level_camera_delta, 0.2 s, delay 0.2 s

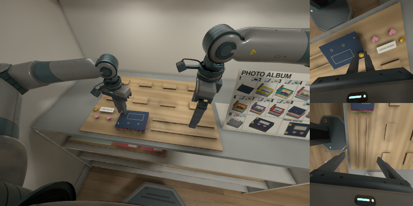R 159 364 293, 0 100 1, 28 -1 96, 128. L -172 474 382, 0 100 0, -92 0 39, 20. Base. Head 9 47. Camera 531, 0 73 68, 100 0 0

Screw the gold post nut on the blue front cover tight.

R500500500 L500500500500502500515 B500500500
